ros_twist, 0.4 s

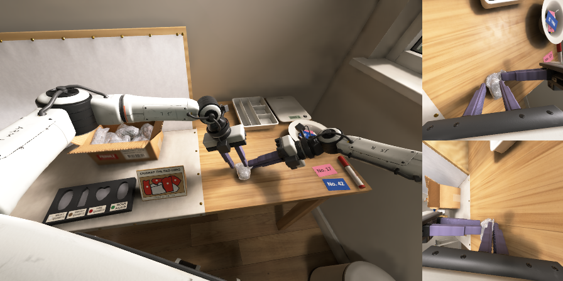R 511 -46 21, -9 76 -64, 8 -64 -77, 5. L 489 7 38, 5 -42 -91, 12 -90 42, 39. Base. Head 15 48. Camera 146 21 530, 65 17 -74, 26 -97 0

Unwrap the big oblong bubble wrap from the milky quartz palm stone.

right_twist: {linear: {x: 0.000, y: 0.000, z: 0.000}, angular: {x: 0.00, y: 0.00, z: 0.00}}
right_gripper: {position: 0.000}
left_twist: {linear: {x: 0.001, y: -0.007, z: -0.054}, angular: {x: 0.03, y: -0.01, z: 0.00}}
left_gripper: {position: 0.030}
cmd_vel: {linear: {x: 0.000, y: 0.000}, angular: {z: 0.000}}
head: {pan: 0.00, tilt: 0.00}
